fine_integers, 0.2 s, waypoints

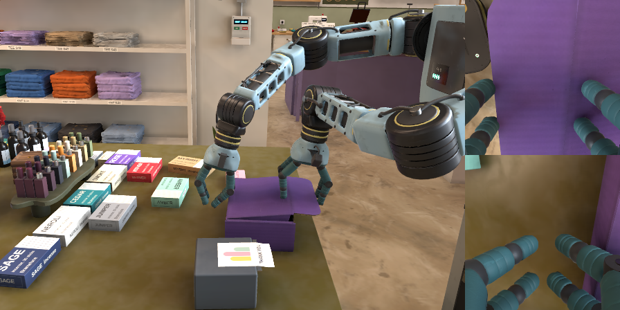R 617 -102 68, 27 9 -96, -95 15 -25, 13, tips 18 -11 131, 19 18 133, -19 12 131, -19 -11 131. L 410 -58 95, 14 -2 -99, 98 -15 15, 70, tips 19 40 132, 19 -46 133, -19 -47 132, -19 37 132. Base. Camera 679 800 512, -12 -93 -35, -99 12 2
61681,-10171,6823,-18799,21710,-1614,1320,1848,-1108,13113,1857,1832,13310,-1857,1158,13143,-1857,-1080,13098,40978,-5843,9521,22954,19720,1406,7008,1853,3984,13192,1857,-4644,13252,-1857,-4691,13240,-1857,3656,13182,0,0,0

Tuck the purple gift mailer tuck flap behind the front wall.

61468,-10136,6715,-18699,21690,-1660,2146,1849,-1114,13092,1857,2632,13410,-1857,1177,13153,-1857,-1077,13070,41493,-5976,12166,22952,19763,1405,8432,1853,5041,13137,1857,-5013,13128,-1857,-5091,13040,-1857,5456,12982,-2,-1,-1
